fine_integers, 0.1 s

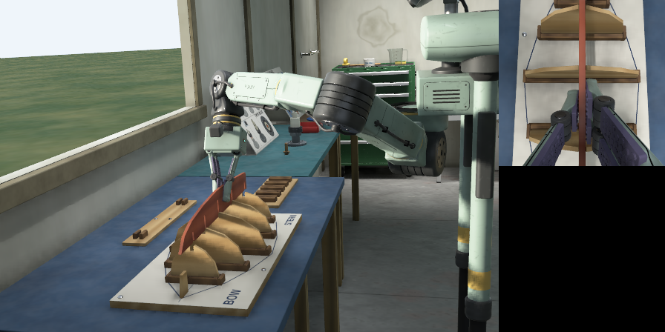R 640 174 132, 1 42 -91, 100 -2 0, 5. Base. Camera 252 1395 477, 25 -94 -22, -97 -24 -6
63970,17401,13187,-19992,-19688,-4407,508,0,0,0

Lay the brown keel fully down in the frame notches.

63967,17400,12049,-20022,-19685,-4431,1,5,0,-2
